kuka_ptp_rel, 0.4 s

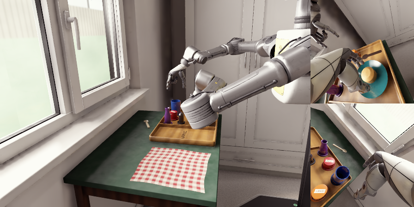R joints 52 79 -58 121 61 -53 42, 631 -321 920, 0 0 -100, 94 35 0, 59, tips 10 0 134, 16 103 136, 7 47 80, -11 43 72. L joints 60 27 -75 123 42 -66 37, 457 -125 827, 0 0 -100, -34 94 0, 67, tips 12 -10 134, 26 -93 136, 7 -93 135, -10 -43 71. Torso joints 658. Base. Camera 358 1071 1242, 27 -92 -29, -96 -27 -5

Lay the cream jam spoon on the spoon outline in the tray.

R: PTP_REL {A1 3.09, A2 -11.75, A3 -4.09, A4 -6.33, A5 -6.14, A6 -2.04, A7 2.28}
R: GRIP(35.5)
R: SET_thumb({thumb_x 2.7, thumb_y 13.2, thumb_z -9.5})
R: SET_index({index_x -0.2, index_y -14.2, index_z -8.7})
L: PTP_REL {A1 3.07, A2 10.93, A3 5.17, A4 4.79, A5 12.35, A6 3.27, A7 -8.60}
L: GRIP(82.5)
L: SET_thumb({thumb_x -0.1, thumb_y 4.6, thumb_z 0.0})
L: SET_index({index_x 0.0, index_y -4.5, index_z 0.0})
L: SET_middle({middle_x 0.0, middle_y -5.4, middle_z 0.0})
